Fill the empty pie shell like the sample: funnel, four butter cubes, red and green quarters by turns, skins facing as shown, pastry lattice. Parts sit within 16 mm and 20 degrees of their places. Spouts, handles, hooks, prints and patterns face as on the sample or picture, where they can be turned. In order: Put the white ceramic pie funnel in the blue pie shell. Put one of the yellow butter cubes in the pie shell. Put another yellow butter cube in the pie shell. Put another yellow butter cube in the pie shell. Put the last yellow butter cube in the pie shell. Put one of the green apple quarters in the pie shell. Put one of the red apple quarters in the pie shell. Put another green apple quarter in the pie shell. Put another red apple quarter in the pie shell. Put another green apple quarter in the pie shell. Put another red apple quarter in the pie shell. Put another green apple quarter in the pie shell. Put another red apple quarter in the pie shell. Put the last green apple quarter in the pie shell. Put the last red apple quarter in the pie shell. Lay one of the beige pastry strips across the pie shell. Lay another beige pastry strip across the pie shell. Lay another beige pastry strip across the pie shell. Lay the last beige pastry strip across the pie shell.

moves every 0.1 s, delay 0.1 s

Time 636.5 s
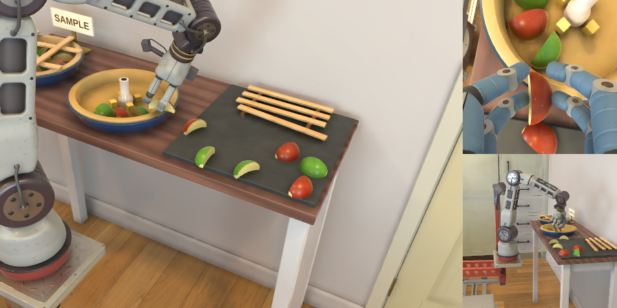C537 R463650502459590518520490597016t519482646i518515645m482520646r482480646e414563440

R483514537501499500500
R489520523
R495524511
R499520503t500499500i500502500m500497499r500502499
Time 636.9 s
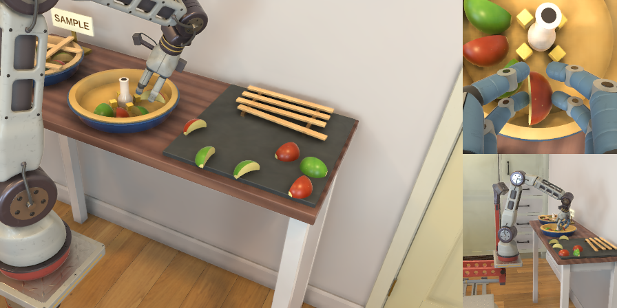C537 R456656518459590518519489598016t519482646i518515645m482520646r482480646e417564446

R500514501t500495501i500507501m500501500r500498500
R500508500t500493501i500510502m500504501r500495501
Rm500505501
Rr500496500
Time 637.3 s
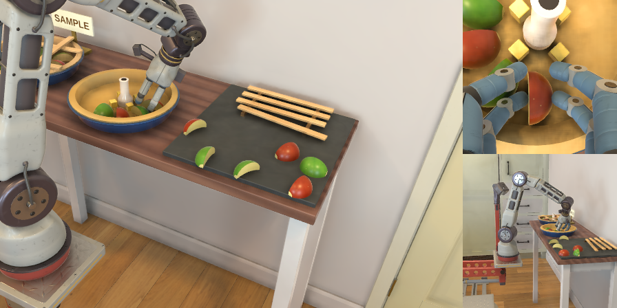C537 R455662518459589518520489597025t519478646i518520646m482521646r482478646e419565448

Rm500502500r500498500
hold
hold
R500492499
R501483499t500498500i500502500m500501500r500499500
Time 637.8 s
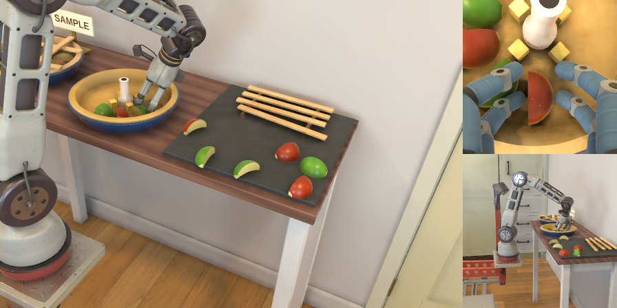C537 R455662518459589518520489597033t519475647i518524647m482525647r482475647e419565448

R504477496500499500500t500497500i500504500m500503500r500497500
R510476490499496500500i500503500
R521479479499492499500
R531485470500489498500
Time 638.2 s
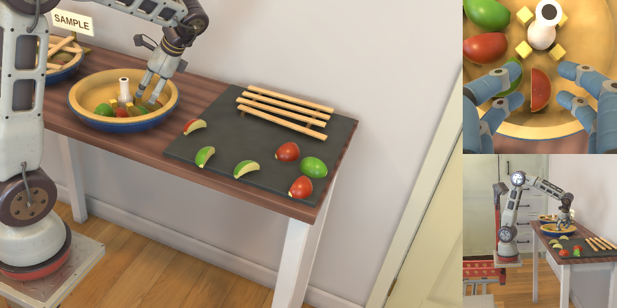C537 R457654516459590517517489598038t519473647i518527647m482527647r482473647e417564446

R537492464500486498500
R539496462499485499500
R540499462499485499500
R540500462499485499500
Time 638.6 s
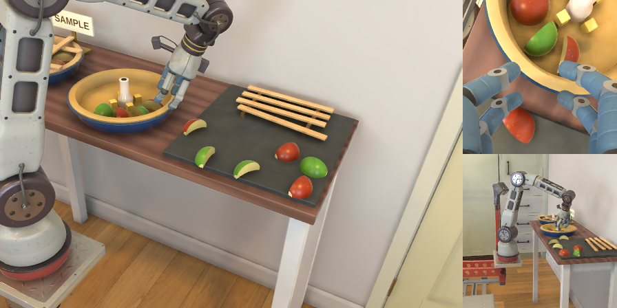C537 R472649501459591509498489599039t519473647i518527647m482528647r482472647e422565445

R540500462499485499500
R539500462499485499500
R539500462498485500500
R540501462498485500500
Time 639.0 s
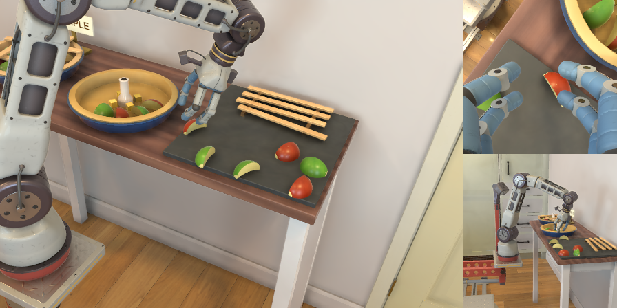C537 R488649484459591500476489597039t519473647i518527647m482528647r482472647e431568445

R540501462499485501500
R539501462499485501500
R539503463499485501500
R536505466499486501500
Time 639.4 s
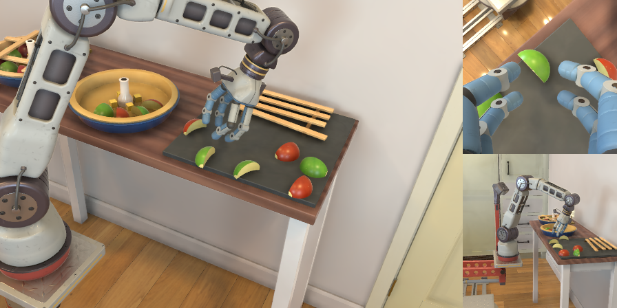C537 R505649467458590490456490589039t519473647i518527647m482528647r482472647e443572444

R526508475499490501500
R515510485499494501500
R507506494
R502503499
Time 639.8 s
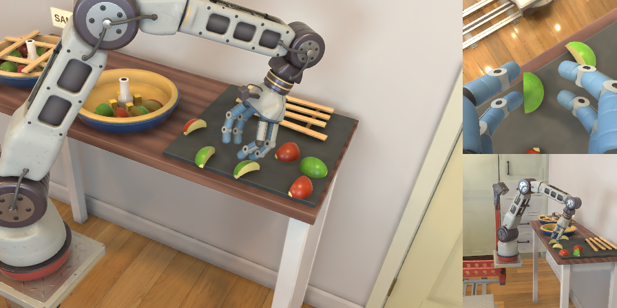C537 R516652455459590483443489582039t519473647i518527647m482528647r482472647e452576443

hold
hold
R500507500
R500515500
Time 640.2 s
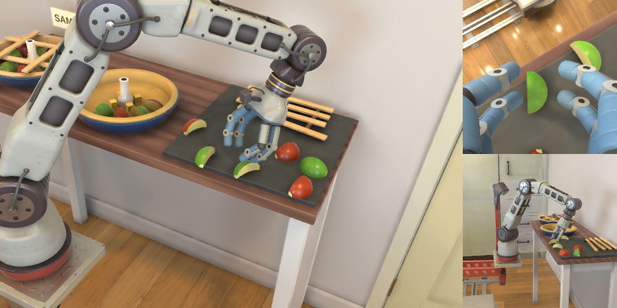C537 R516652455459589483443489581039t519473647i518527647m482528647r482472647e452576443

R500519500
R501518500t500502500i500498500m500498500r500502500
R500515500t500505500i500494500m500494500r500506500
R500511500t500508500i500491500m500491500r500509500
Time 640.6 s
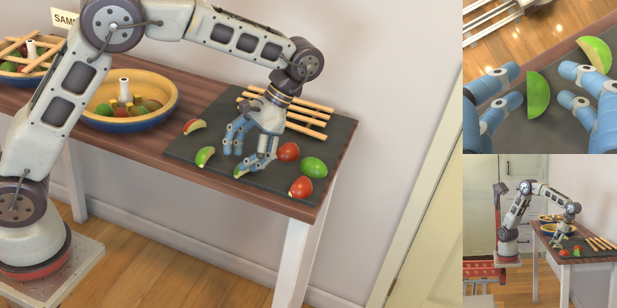C537 R516659455459589483443489581038t519473647i518527647m482528647r482472647e454577444

R500507500t500507500i500495500m500493500r500510500
R500505500t500505500i500495500m500495500r500506500
Rt500501500i500499500m500498500r500502500
Rt500503499i500494498m500493498r500506498
